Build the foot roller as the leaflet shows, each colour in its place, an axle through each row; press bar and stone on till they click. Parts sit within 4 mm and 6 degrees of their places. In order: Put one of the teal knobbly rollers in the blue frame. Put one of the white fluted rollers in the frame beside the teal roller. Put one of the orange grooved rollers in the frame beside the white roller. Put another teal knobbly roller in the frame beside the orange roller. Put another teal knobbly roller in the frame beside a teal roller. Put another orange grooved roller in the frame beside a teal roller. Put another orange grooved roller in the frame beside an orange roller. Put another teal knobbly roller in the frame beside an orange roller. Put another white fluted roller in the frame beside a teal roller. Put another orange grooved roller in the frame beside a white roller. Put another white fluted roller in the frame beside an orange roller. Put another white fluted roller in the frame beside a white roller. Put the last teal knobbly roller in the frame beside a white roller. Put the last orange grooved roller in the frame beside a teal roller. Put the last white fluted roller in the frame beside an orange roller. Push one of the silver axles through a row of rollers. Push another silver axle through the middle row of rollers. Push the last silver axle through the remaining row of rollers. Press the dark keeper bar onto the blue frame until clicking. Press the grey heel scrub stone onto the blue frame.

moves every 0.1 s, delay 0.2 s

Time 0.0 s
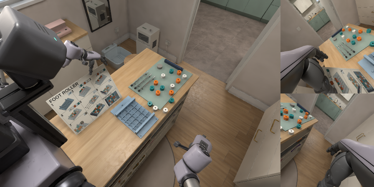C555 R564687302500600500566500575096t515488623i526605624m505606625r484606622l460602603e534601212 L434669419500600500434500425096t515512623i526395624m505394625r484394622l460398603e351574383

hold
R500498500 L500498500
R500492500e500492500 L500492500e500492500
R500484500e500484500 L500484500e500484501
R500476500e500477500 L500476500e500477500
R500473500e499476498 L500473500e500474498
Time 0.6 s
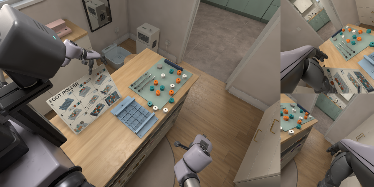C555 R564683303500600500566500575096t515488623i526605624m505606625r484606622l460602603e534597211 L434664419500600500434500425096t515512623i526395624m505394625r484394622l460398603e351571383

R500473500e499476498 L500473500e500474497
R501477500e500478500 L500477500e500477499
R500478500e500478500 L500478500e500478500
R500479500e500478500 L500479500e500479500
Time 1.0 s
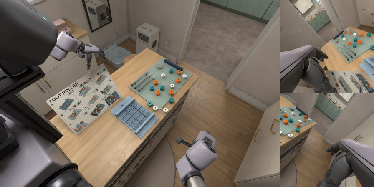C555 R564672302500600500566500575096t515488623i526605624m505606625r484606622l460602603e534588211 L434654419500600500434500425096t515512623i526395624m505394625r484394622l460398603e351560382

R500479500e500479500 L500479500e500479500
R500480500e500480500 L500480500e500480500
R500480500e500480500 L500480500e500480500
R500483500e501481501 L500483500e501482502
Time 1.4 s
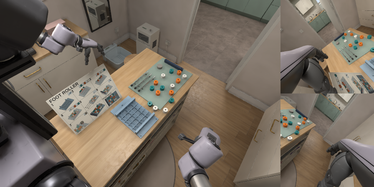C555 R564664302500600500566500575096t515488623i526605624m505606625r484606622l460602603e534579211 L434646419500600500434500425096t515512623i526395624m505394625r484394622l460398603e351552382

R500489500e502484502 L500489500e501487504
hold
hold
hold
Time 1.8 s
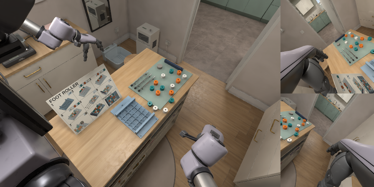C555 R564660302500600500566500575096t515488623i526605624m505606625r484606622l460602603e534573212 L434641419500600500434500425096t515512623i526395624m505394625r484394622l460398603e351546383

hold
hold
B501499501
B504496503
B509490506
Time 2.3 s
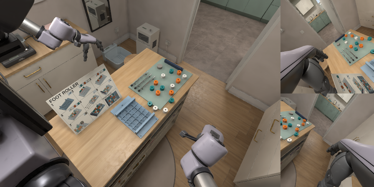C555 R564660303500600500566500575096t515488623i526605624m505606625r484606622l460602603e534573212 L434641419500600500434500425096t515512623i526395624m505394625r484394622l460398603e351546383

B515484510
B521478515
B526473519
B531469521
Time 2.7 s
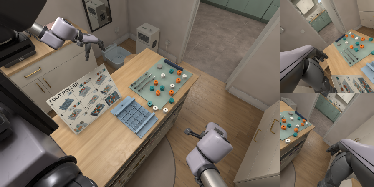C555 R571660307500600500564500577096t515488623i526605624m505606625r484606622l460602603e544573215 L438641420500600500436500423096t515512623i526395624m505394625r484394622l460398603e356546382

B536464524
B539460527
B542457530
B546454532
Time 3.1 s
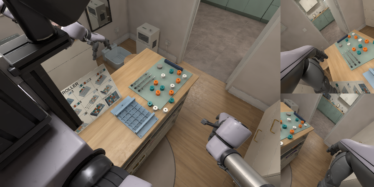C555 R589660319500600500559500581096t515488623i526605624m505606625r484606622l460602603e568573226 L449641423500600500441500419096t515512623i526395624m505394625r484394622l460398603e369546379

B550451534
B551449535
B552448536
B553447537
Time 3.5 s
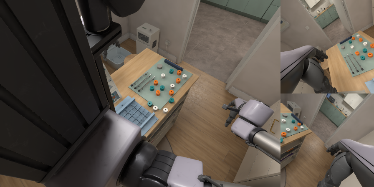C555 R612660338500600500551500586096t515488623i526605624m505606625r484606622l460602603e600573243 L462641428500600500449500414096t515512623i526395624m505394625r484394622l460398603e387546377

B554447536
B552448536
B552448536
B551449535
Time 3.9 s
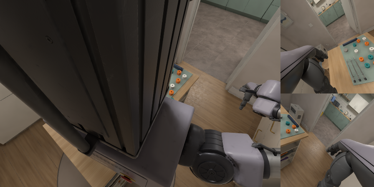C555 R635660362500600500541500591096t515488623i526605624m505606625r484606622l460602603e633573266 L477641435500600500459500409096t515512623i526395624m505394625r484394622l460398603e408546377

B548452533
B544455531
B541458529
B538461526
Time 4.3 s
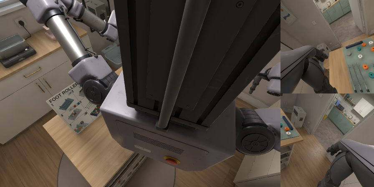C555 R654660385500600500532500595096t515488623i526605624m505606625r484606622l460602603e661573290 L490641443500600500468500405096t515512623i526395624m505394625r484394622l460398603e426546378

B535465524
B530470521
B525475518
B520480514
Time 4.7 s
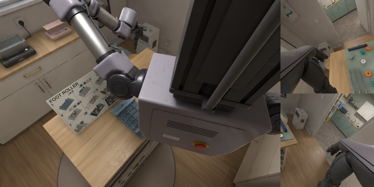C555 R666660404500600500525500597096t515488623i526605624m505606625r484606622l460602603e680573309 L498641449500600500475500403096t515512623i526395624m505394625r484394622l460398603e440546380

B514485510
B508491506
hold
hold
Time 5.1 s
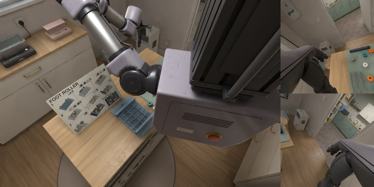C555 R671659412500600500522500597096t515488623i526605624m505606625r484606622l460602603e688573318 L502641453500600500478500403096t515512623i526395624m505394625r484394622l460398603e446546382

hold
hold
hold
Lm500502500
Lm500519499r501511501l500502501
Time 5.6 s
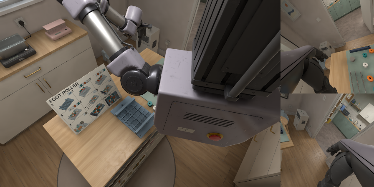C555 R671660412500600500522500597096t515488623i526605624m505606625r484606622l460602603e688573318 L502641452500600500478500403096t515512623i526395624m505394625r484394622l460398603e446546381

Lm500544485r504542494l505524507
Li500501500m500555462r505563467l511553495
Lm500540457r503550447l512560467
Lm500517470r501521458l507537454
Li500499500m500504487r500503480l501510466
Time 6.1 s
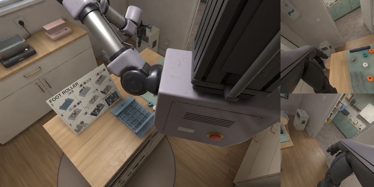C555 R671660412500600500522500597096t515488623i526605624m505606625r484606622l460602603e689573318 L502641452500600500478500402075t515512623i526396625m505448599r489451602l469440606e446546382

Lm500501494r500501493l499498485
Lm500500495r500500495l500499494
B500498503
B501490511
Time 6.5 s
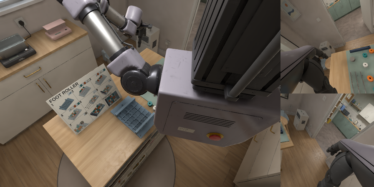C555 R671660412500600500522500597096t515488623i526605624m505606625r484606622l460602603e689573318 L502641452500600500478500402072t515512623i526395624m505457577r489461569l473462562e446546382

B503480522
B505469534
B507459545
B509451554
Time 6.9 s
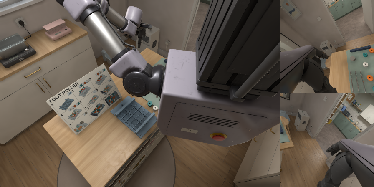C555 R672660417500600500518500598096t515488623i526605624m505606625r484606622l460602603e695573325 L501641450500600500482500402072t515512623i526395625m505456574r489460566l473462560e449546375

B511443562
B512438568
B513434574
B514431577
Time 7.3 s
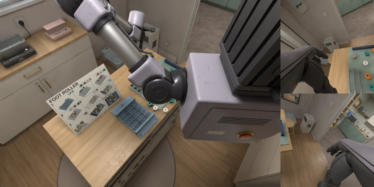C555 R676660435500600500502500600096t515488623i526605624m505606625r484606622l460602603e714573350 L502641440500600500498500400072t515512623i526395625m505456574r489460566l473462560e463547357

B515429579
B515429579
B514432576
B513437571
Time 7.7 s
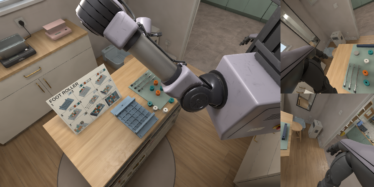C555 R676660460500600500480500598096t515488623i526605624m505606625r484606622l460602603e732572387 L505641427500600500520500402072t515512623i526395625m505456574r489460566l473462560e486547337

B512441566
B511445561
B509452553
B507462543
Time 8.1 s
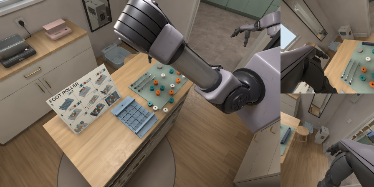C555 R670660483500600500461500592096t515488623i526605624m505606625r484606622l460602603e740573421 L509641416500600500539500408072t515512623i526395625m505456574r489460566l473462560e508547324

B505471533
B503481521
B501492509
hold
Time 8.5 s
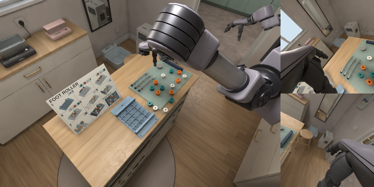C555 R665660495500600500450500587096t515488623i526605624m505606625r484606622l460602603e741573439 L513641410500600500550500413072t515512623i526395625m505456574r489460566l473462560e521546320

hold
hold
hold
hold
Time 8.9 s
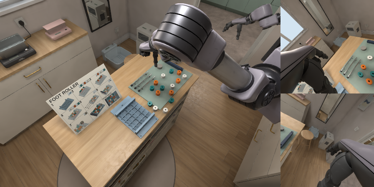C555 R664660496500600500450500586096t515488623i526605624m505606625r484606622l460602603e741573439 L513641409500600500550500414072t515512623i526395625m505456574r489460566l473462560e521546319

L499500500
L496499500501499500500
L492498499501498500500
L488497498502497500500
L484497498503497500500
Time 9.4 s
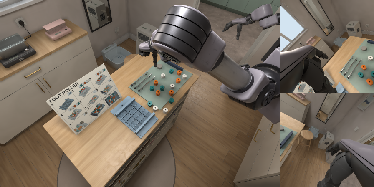C555 R665660496500600500450500586096t515488623i526605624m505606625r484606622l460602603e741573439 L512641409500600501552501414072t515512623i526395625m505456574r489460566l473462560e520547318

L480497496503496500500
L475497495504494500500
L472498493504493500500
L469500490504492499500
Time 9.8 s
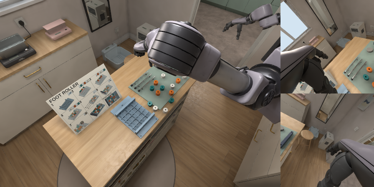C555 R665660496500600500450500586096t515488623i526605624m505606625r484606622l460602603e741573439 L504639408500600506557505418072t515512623i526395625m505456574r489460566l473462560e517553312

L466502487504491498500
L464506484504490498500
L464509481503490497500
L465514479503490496500
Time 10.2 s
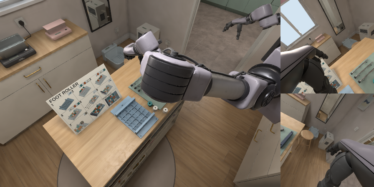C555 R664660496500600500450500586096t515488623i526605624m505606625r484606622l460602603e741573439 L490640403501599512567508426072t515512623i526395625m505456574r489460566l473462560e513566301

L466521476503490495500
L469527474502489493500
L474533473501490491500
L479540474501491490500
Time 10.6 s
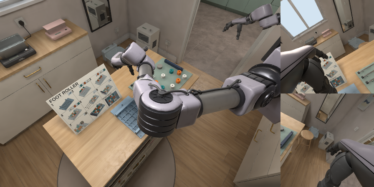C555 R665660496500600500450500586096t515488623i526605624m505606625r484606622l460602603e741573439 L476648394508598516577504437072t515512623i526395625m505456574r489460566l473462560e510585290

L486548474501492488500
L494554476500492486500e511566489
L503558481500494485500
L511561485500497484500
